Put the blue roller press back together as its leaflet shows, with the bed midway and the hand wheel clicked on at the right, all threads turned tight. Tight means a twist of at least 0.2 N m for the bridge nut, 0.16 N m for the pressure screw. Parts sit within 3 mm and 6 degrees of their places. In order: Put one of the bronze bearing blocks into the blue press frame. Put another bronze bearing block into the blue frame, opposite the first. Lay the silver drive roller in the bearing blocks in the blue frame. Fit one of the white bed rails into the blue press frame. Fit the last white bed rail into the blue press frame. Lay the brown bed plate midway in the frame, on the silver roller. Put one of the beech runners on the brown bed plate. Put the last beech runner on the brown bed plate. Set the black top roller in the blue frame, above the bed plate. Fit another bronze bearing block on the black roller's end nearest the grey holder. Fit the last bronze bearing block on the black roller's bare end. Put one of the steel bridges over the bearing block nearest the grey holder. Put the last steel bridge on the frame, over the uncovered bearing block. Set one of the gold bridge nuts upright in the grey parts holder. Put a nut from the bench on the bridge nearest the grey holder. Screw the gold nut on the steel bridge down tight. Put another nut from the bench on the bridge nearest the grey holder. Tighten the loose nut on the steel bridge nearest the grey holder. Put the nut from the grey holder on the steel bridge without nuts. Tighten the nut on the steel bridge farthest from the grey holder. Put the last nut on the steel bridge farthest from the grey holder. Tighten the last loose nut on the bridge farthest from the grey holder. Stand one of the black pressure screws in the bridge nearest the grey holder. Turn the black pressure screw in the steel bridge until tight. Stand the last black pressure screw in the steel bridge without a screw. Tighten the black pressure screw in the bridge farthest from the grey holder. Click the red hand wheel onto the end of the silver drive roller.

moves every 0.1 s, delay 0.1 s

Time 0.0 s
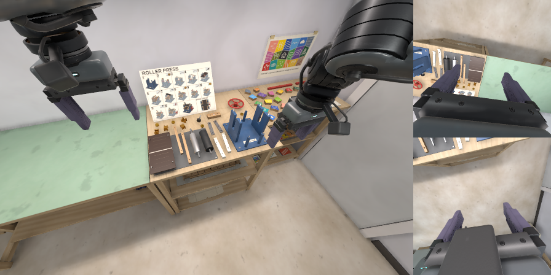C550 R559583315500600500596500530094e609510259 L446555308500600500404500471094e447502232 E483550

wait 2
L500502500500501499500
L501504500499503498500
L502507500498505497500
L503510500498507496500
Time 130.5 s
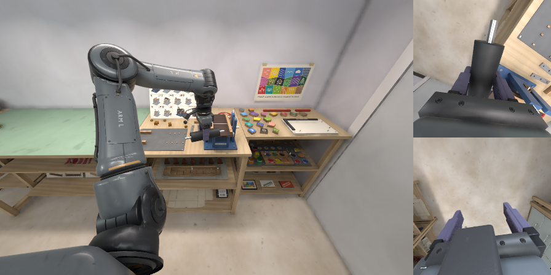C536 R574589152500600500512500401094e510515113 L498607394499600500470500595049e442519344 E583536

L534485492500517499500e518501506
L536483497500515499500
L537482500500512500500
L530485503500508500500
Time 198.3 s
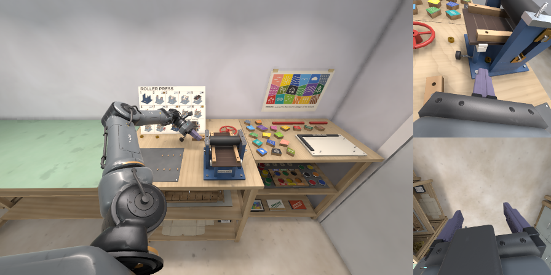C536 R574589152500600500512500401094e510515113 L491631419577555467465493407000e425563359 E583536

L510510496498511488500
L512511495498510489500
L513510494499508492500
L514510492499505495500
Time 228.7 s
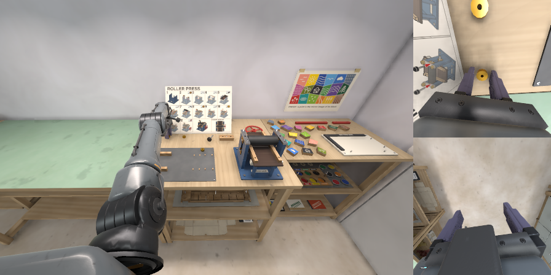C536 R574589152500600500512500401094e510515113 L432651454500600500475500403035e448573368 E583536

hold
hold
hold
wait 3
L500489500
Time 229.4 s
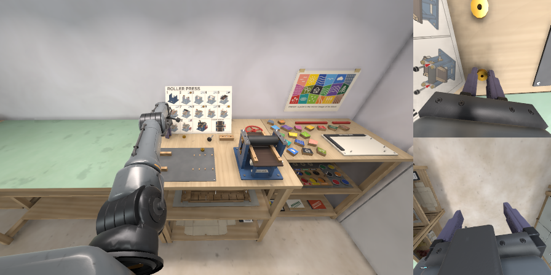C536 R574589152500600500512500401094e510515113 L432651454500600500475500403023e448573368 E583536

L501478499500499500500
L508470497500497500500
L517468493499495499500
L526468489499490499500
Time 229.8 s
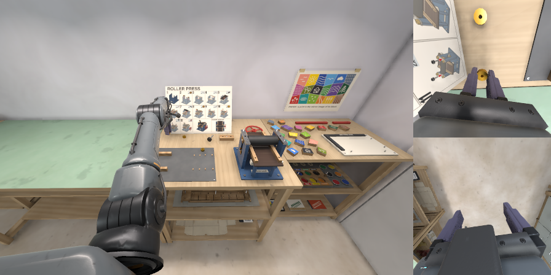C536 R574589152500600500512500401094e510515113 L434641453500600500478500403023e448564367 E583536

L532469486500486500500
L535473485500484500500
L535478485499482500500
L534482485499482500500
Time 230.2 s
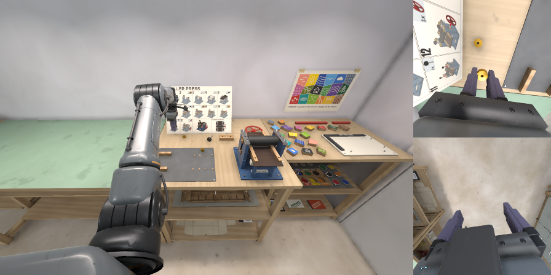C536 R574589152500600500512500401094e510515113 L448628447500600500499500400023e454545362 E583536

L535484485500482499500
L536486485500482499500
L536488484499482500500
L536489484499482500500
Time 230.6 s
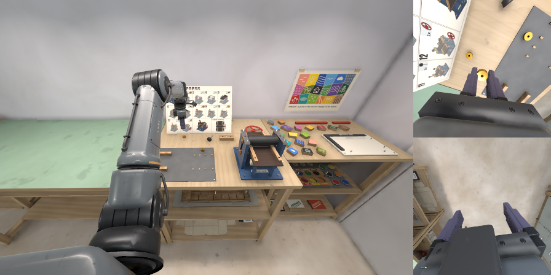C536 R574589152500600500512500401094e510515113 L464621440500600500527500404023e459534357 E583536

L537489484500482500500
L537489484500483500500
L537489484500483500500e507492494
L537489484500482500500
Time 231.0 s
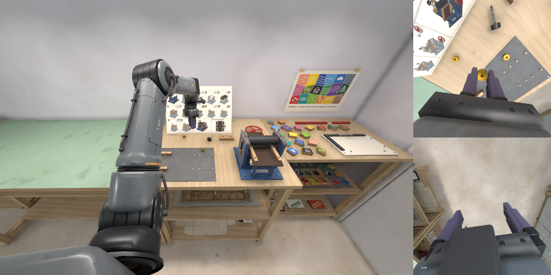C536 R574588152500600500512500401094e510515113 L482616432500600500555500417023e464527353 E583536

L537488485500482500500
L537488485499482500500
L536488484499482500500
L536488484500482500500
